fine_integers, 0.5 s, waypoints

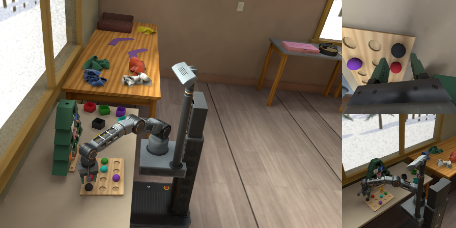R 452 467 87, 0 0 -100, 92 38 0, 52. Base. Camera 222 1678 1261, -11 -85 -51, -99 5 13
45225,46668,8727,17409,26109,31,5222,0,0,0

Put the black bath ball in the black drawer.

45141,46690,5904,17403,26126,69,5222,7,0,-3
